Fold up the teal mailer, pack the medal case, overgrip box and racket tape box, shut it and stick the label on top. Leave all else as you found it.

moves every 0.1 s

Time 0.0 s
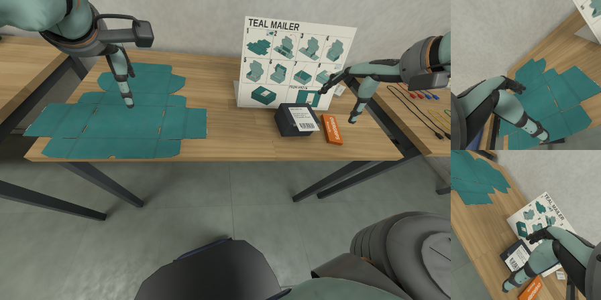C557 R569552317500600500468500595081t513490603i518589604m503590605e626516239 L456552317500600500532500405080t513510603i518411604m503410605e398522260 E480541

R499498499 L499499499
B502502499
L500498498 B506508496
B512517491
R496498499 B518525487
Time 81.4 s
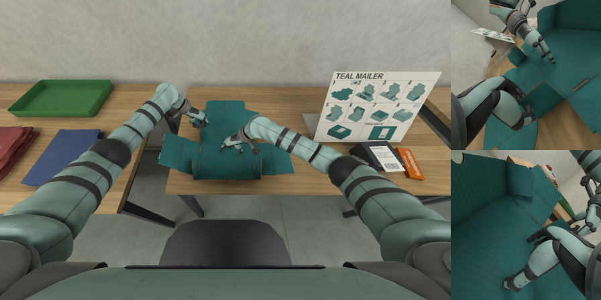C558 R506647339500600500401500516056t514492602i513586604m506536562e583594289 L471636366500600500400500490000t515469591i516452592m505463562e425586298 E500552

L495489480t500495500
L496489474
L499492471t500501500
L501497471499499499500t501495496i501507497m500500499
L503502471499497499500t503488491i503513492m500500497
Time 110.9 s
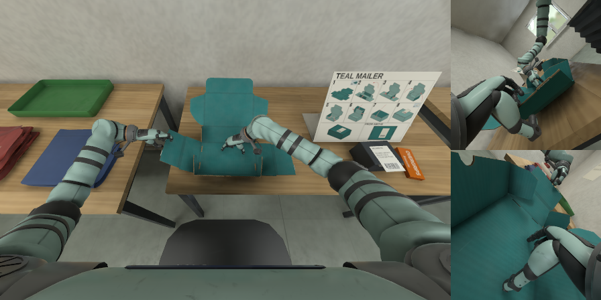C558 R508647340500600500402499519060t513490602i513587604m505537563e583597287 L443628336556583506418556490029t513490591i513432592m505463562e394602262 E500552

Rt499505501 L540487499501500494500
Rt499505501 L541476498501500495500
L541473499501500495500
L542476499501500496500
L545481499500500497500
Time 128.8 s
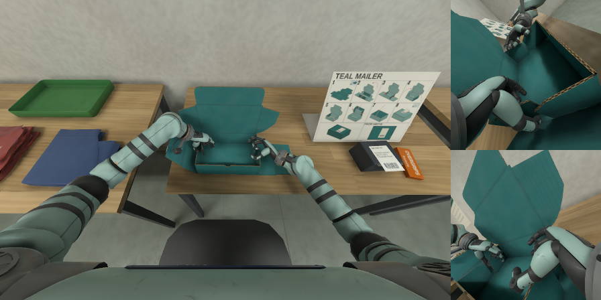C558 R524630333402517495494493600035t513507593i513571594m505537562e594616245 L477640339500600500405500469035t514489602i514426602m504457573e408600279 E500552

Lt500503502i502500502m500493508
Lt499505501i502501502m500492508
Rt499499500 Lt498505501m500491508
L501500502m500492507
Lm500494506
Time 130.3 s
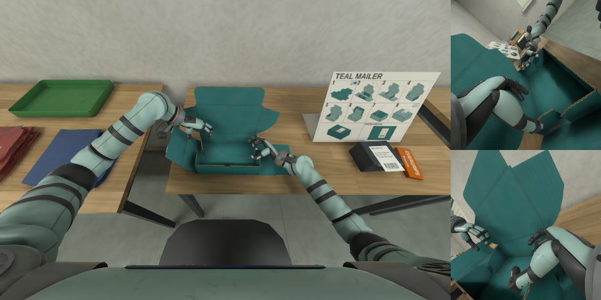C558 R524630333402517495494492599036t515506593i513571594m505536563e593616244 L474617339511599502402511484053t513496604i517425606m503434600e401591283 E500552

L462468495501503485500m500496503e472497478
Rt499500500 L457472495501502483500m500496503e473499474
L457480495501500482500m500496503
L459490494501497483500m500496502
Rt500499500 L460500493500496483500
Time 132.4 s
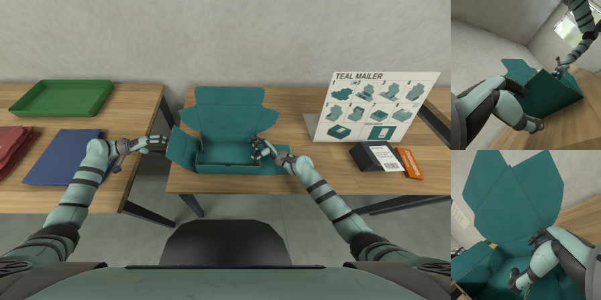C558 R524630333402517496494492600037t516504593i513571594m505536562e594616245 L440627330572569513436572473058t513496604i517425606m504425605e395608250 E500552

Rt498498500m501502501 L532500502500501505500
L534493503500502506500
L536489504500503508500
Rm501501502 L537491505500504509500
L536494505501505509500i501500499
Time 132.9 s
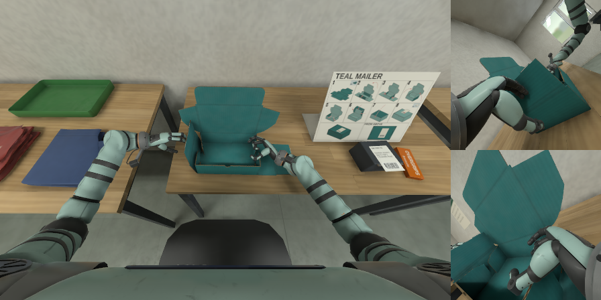C558 R524630333402517495494492600039t515503593i513571594m505537562e594616245 L458624332562578510425562478057t513496604i517426606m504426605e398609254 E500552

L534498504503505510500
L530502503504504509500i502499499
Rt498499500 L519503503502502505500i502496499
R502507500 Li501494500
Rt498498500 L503500501
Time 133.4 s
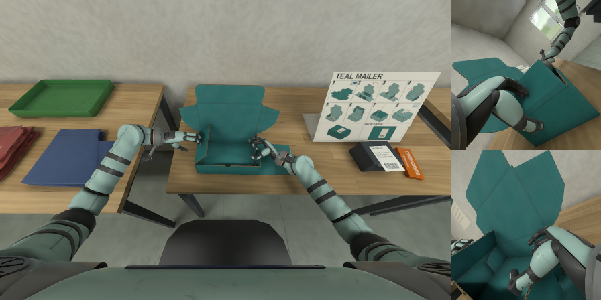C558 R524630333402517495494492600039t515503594i513571594m505536563e594616244 L468625332554584510418555484056t513496604i519429604m504426605e402609260 E500552

Li499494501
Li498494500
Rm501502501 Li498495500
Li498494500
Rm501501500 L502501502500500501500
Rt498498499 L505504503500501504500i500494500
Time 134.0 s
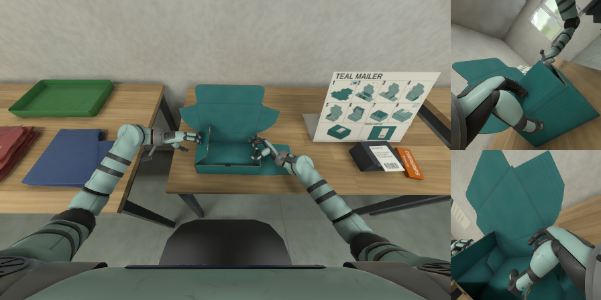C558 R524630333402517495494492599040t515502594i513571594m505537563e594616245 L468624332554584510418555484058t513496604i516425605m504426605e402609260 E500552

L512511504498504509500i502495500
L515515504497506513500i504497500
L513515504498507516500i504500500
L509514504498507516500i501504500
L506514503498506516500i498504500m500498501
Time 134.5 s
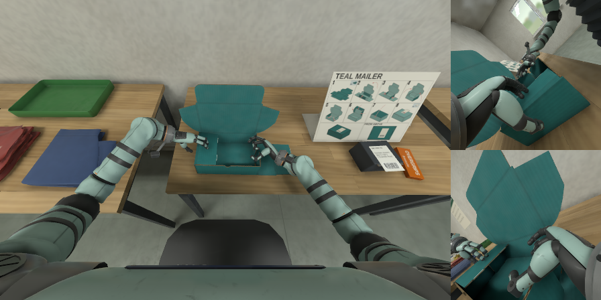C558 R524630333402517495494492599041t515501593i513571594m505537562e594616245 L473631333534594503406535493059t513496604i520423605m503425605e403605270 E500552

R501506500498500503500t498498500 L504513503498505517500
R501504500500500503500 L503512503499504517500i498502500m500502501
R500501500501500503500 L502511502499502517500i498503500m500504501
R500499500501500503500 L502511501499500517500m500505500
R500499500 L502510500499500517500i499503500m500506500e508494513
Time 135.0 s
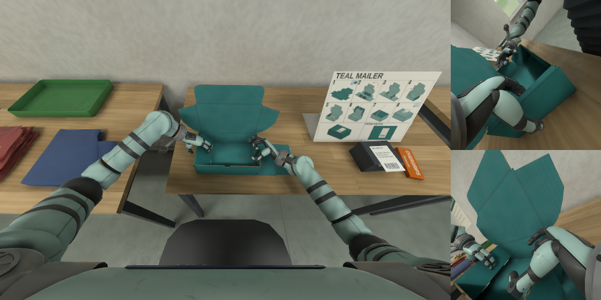C558 R524629332402517496494489599042t515499593i513571594m506537562e593617243 L473638333504600500400504498057t513496604i517427605m504426606e405599278 E500552

R500499499500500502500m500500501 L502508499500500517500i501502500m500505499e510494514
Rt499499500 L501506500500500514500i502500500m500502499e508494512
Rm499500501 L500503500500500507500i501498500m500498499
Rt500499500 Lm500494499
L500499499m499492500
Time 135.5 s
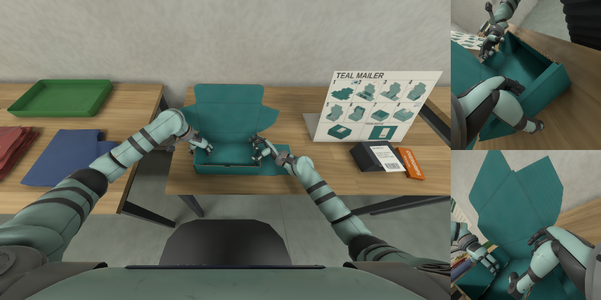C558 R524629332401516496494489599043t514498593i513571594m505537563e592617242 L473641333485599500401485498057t513496604i518426605m503427604e408597282 E500552

Lm499492501
Lm500497501
Rt501499500 Lm500503501
L499499497m501505500
Li501501500
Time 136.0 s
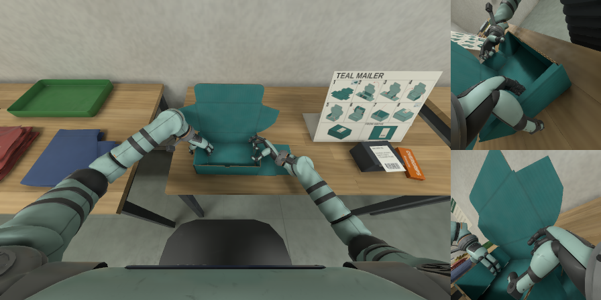C558 R524629332401516496494489599044t516498593i513571594m505537563e592617242 L473641333485599500401485498059t513496604i517425605m503423605e407597281 E500552

Rt500500499 Li501502501m500503500
Rm500500499 Li501503501m500504500
Rt500500499 Lm500506500
Li500503500m500506499
Rt501499500
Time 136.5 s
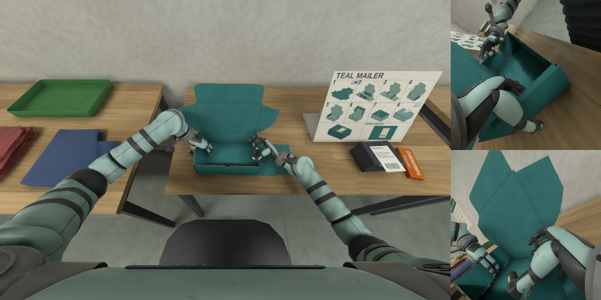C558 R524629332401516496494489599044t517498592i513571594m505537562e592617242 L473641332485599500401485498056t513496604i518427606m503427605e407597281 E500552

Li499501499m501503499
Li499499498m501501500
Li499497498m501498501
Lm500496501
R499499499 Li500499501m500495501
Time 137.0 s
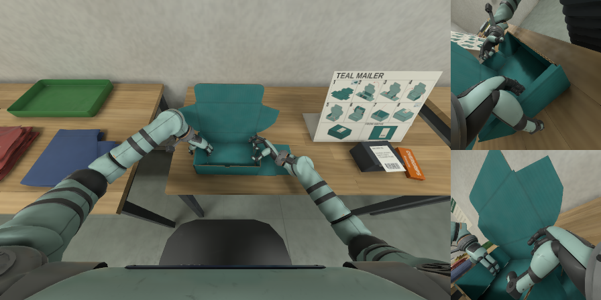C558 R524629332401516496494489599044t517497593i513571594m505537562e592617242 L473641332485599500401485498058t513496604i517426604m504426605e407597281 E500552

Rm501500500 Lm499496500
Lm498498500
R500499499t500500499 Li501502501m498502500
Lm500503500
Li501503501
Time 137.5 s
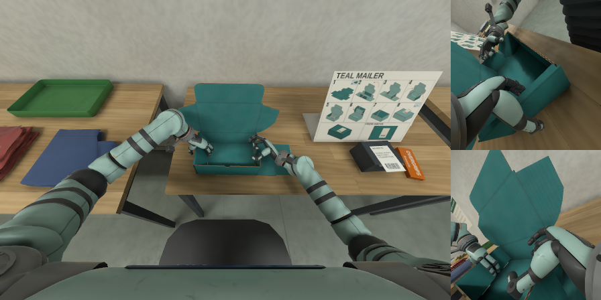C558 R524629332401516496494489599044t516498592i513571594m506537562e592617242 L473641332485599500401485498059t513496604i518426606m503424606e407597281 E500552

Li501503501m501502500
Rt501500500 Lm501503499
Rm500499500 Lm501502499
Li500501499m500501500
Li499498498
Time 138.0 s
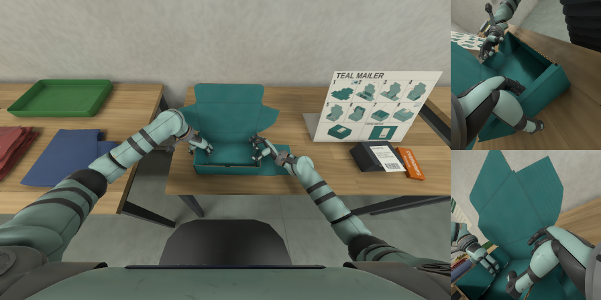C558 R524629332401516496494489599043t517498592i513571594m506536562e592617242 L473641332485599500401485498057t513496604i518427606m504426605e407597281 E500552

Rm499500500 Li499495497
R499498499 Li498496498
Rt499500500 Li499499500
R500498499 Li500502501
hold
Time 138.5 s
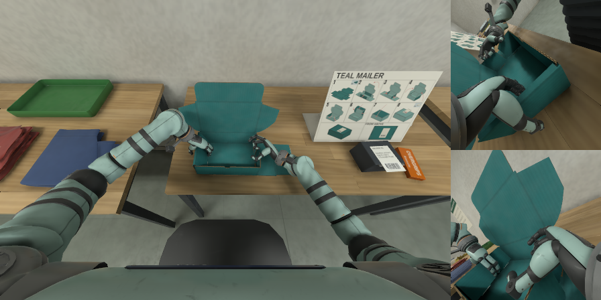C558 R524629332401515496494489599043t517498592i513571594m505536563e592617242 L473641332485599500401485498058t513496604i517424604m503425605e407597281 E500552

Li501502501
Rt499500500 Lm500501499
Rm501501500 Lt500494500i500505500m500500499
Lt500481501i500513501m500499500
Lt499480501i500501500m500500501
Lt499481500i500512500m500512501
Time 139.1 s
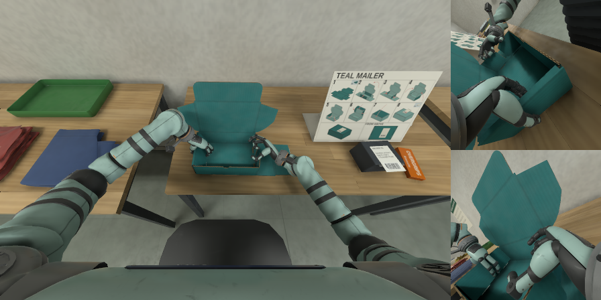C558 R524629332401515496494489599044t516498592i513571594m505537563e592617242 L473641332485599500401485498042t512483605i518431606m503425605e407597281 E500552

Lt500479497i501508501m499509503
Lt501475494i501517498m500516496
Rt499501501m500499500 Lt501474492m500516495
Rt498502501 Lt503475490m500516495
Lt504477489m501515493
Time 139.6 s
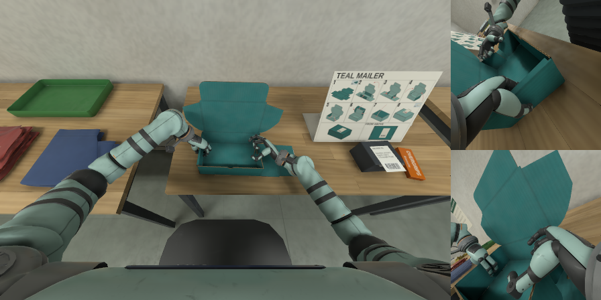C558 R524629332401515496494489599043t516499593i513571594m505537563e593617242 L473641332485599500401485498005t512461602i519443604m503443603e407597281 E500552

Lt506480490m501515493
Lt506483492i500504499
hold
hold
Rm500500499
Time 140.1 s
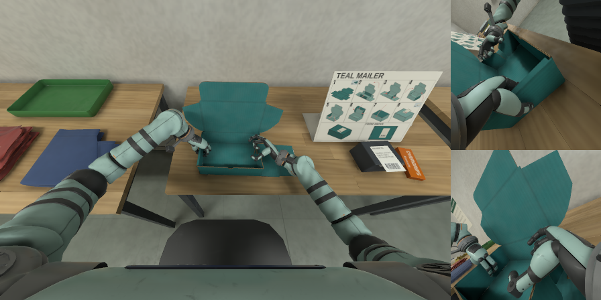C558 R524629332401516496494489599042t515500593i513571594m505536563e593617242 L473641332485599500401485498005t513461603i519443604m503444603e407597281 E500552

hold
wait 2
Rt500500499 L500501499500500498500
L500504499500499497500
L499506499500499496500
L499508499500499496500
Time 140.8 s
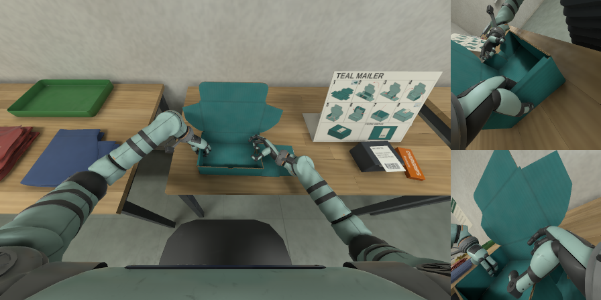C558 R524629332401515496494489599042t515500593i513571594m505537562e593617242 L473642333489599500401489498004t513461603i519444604m503444602e407598280 E500552

Rt500500501
L499507499500500500500
L499507499500500500500
Rm500500501
hold
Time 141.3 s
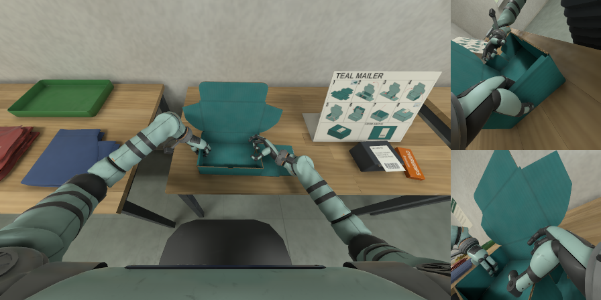C558 R524629332401515496494489599041t516500594i513571594m505537562e592617243 L473642333492600500400492498004t514461603i519444604m503445602e407599279 E500552

L499508499500499497500
L498510499500499492500
L498511499500500490500
L498513499500500491500
Rm500500499 L499513499499499495500
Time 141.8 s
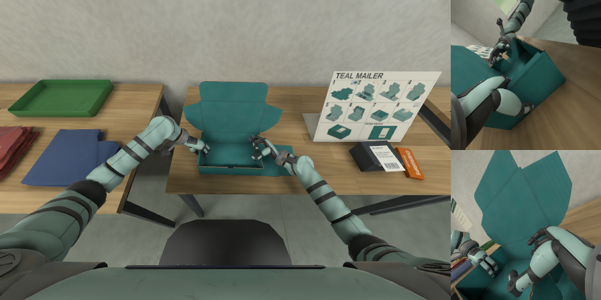C558 R524629332401515496494489599041t516500594i513571594m505537563e592617243 L473643333506600501400506499004t514462603i519445604m503445601e406602276 E500552

Rt500499499 L499514499499499498500t499504500
L499515499t498506501
L499515499t498506501
Lt498502500i500503499
Lt499497499i500503499
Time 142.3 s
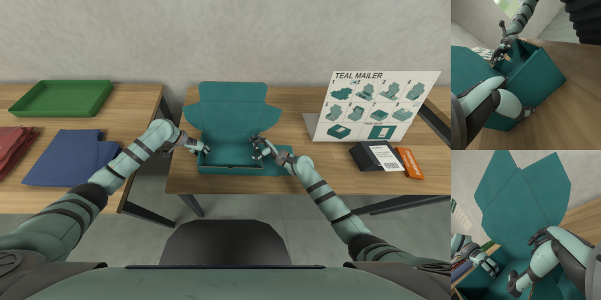C558 R524629333401515496494489599042t516500593i513571594m505537562e592617243 L473645333510599501401510498008t512468604i519447603m503449600e406604275 E500552

Lt500493498
Lt502489497i500503499
Lt503485496i500506498m500510496
Rt499499500 L496510499499500504500t504483495i499508497
L496508499499500505500t505481493
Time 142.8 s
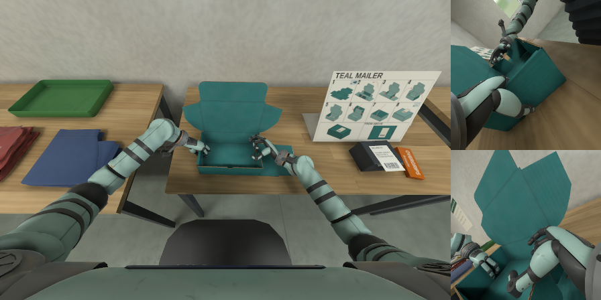C558 R524629332401515496494489599042t516499593i513571594m505537562e592617243 L473645333508600500400508498004t512466605i519449603m502448600e406603275 E500552

L497507500t506480492
L497507500500499503500
hold
Rm500499500
R500498500501499499500t497507498i500498497
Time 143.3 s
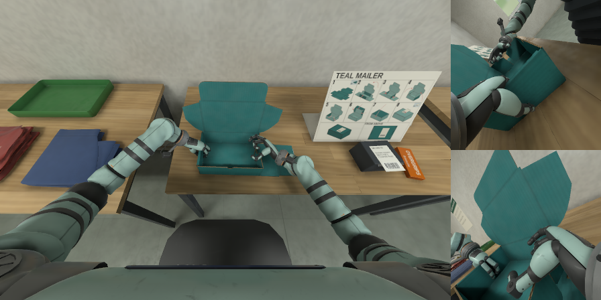C558 R524629332401516496494489599042t516499593i513571594m505536562e592617243 L473645333507600501400507498004t513465605i519448603m502447600e406603275 E500552

R505490500502496494500t497510500i500498500m500500499
R510482500503492489500t498515499i501493499m500500498
R516483500505490487500t499517498i501488498m500500497
R520488500506489487500t500514497i501488497m500500497
R521492500507489488500t500498499i500503499m500500502
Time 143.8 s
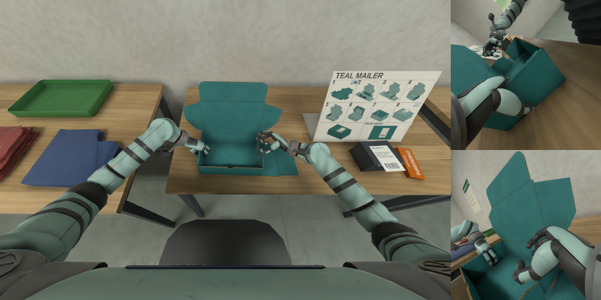C558 R532623332409537483475484596015t513520590i514559591m505536559e604608249 L473645333507600501400507498004t513465605i519448603m502447600e406603275 E500552

R522495499508489488500t500492500i499509500
R523497499508489488500
R524498499508489488500
R523498499508489488500
R523498499507489487500
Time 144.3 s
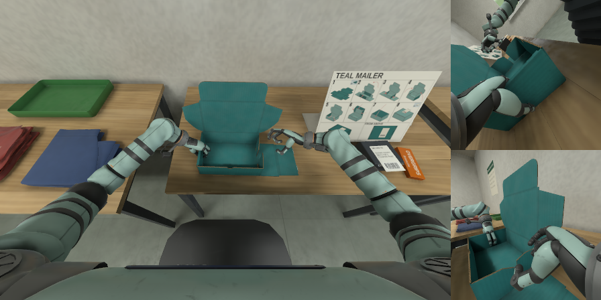C558 R546623331425560473452478585029t513511591i513569591m505536562e611600254 L473645333507600501400507498004t513465605i519448603m502447600e406603275 E500552

R523497499507489487500
R522497499508488488500
R522498499508488488500
R522499498508489488500
R520501498509489489500
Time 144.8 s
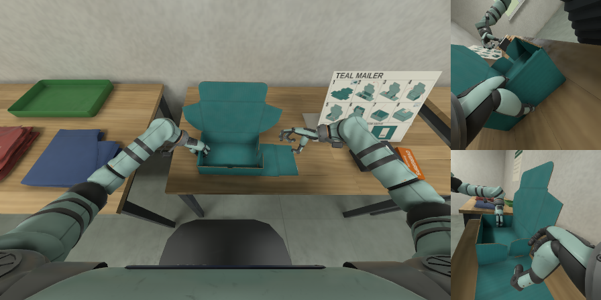C558 R560623329447579470431480569029t513511591i513569591m505536562e616592258 L473645333507600501400507498004t513465605i519448603m502447600e406603275 E500552

R519503499509489489500
R516506500510489490500
R513510500511488491500
R510514499511488492500
R508517500511488493500
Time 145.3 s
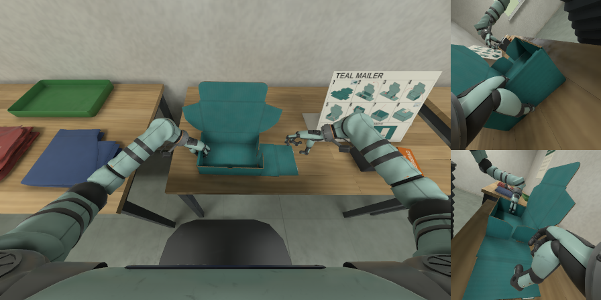C558 R568630329467592478414481548029t513511591i513569591m505536562e617590259 L473645333507600501400507498004t513465605i519448603m502447600e406603275 E500552

R506520500512488494500
R504521500513488495500
R505521500513488495500
R505521501512488495500
R505521501512488495500
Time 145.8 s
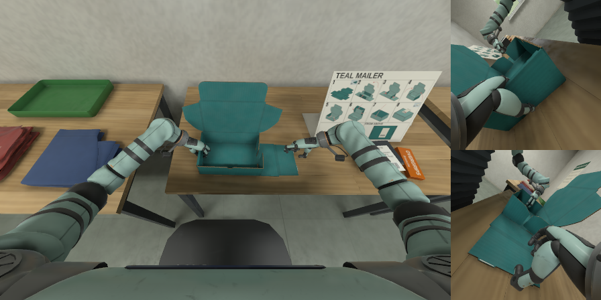C558 R572642330479598495404480522029t513511591i513569591m505536562e613595259 L473645333507600501400507498004t513465605i519448603m502447600e406603275 E500552

R504520500512489495500
R502511500507494497500
R500503500
R499499500501500499500
hold
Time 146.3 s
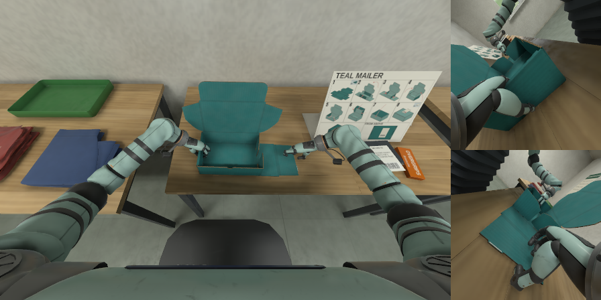C558 R573647331483598503402482512029t513511591i513569591m505536562e611598259 L473645333507600501400507498004t513465605i519448603m502447600e406603275 E500552

hold
R499499500
hold
R499499501
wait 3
R497500501
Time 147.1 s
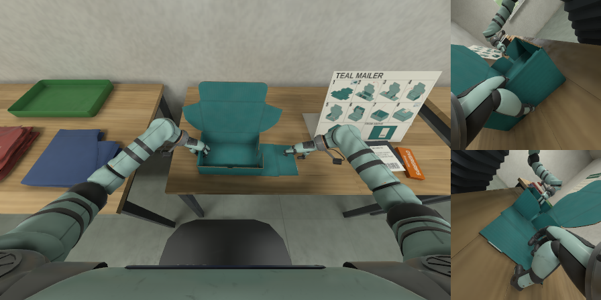C558 R573647331483598503402483512029t513511591i513569591m505536562e611598259 L473645333507600501400507498004t513465605i519448603m502447600e406603275 E500552

R497502501
R497504501
R497506500
R497505500
R497503500
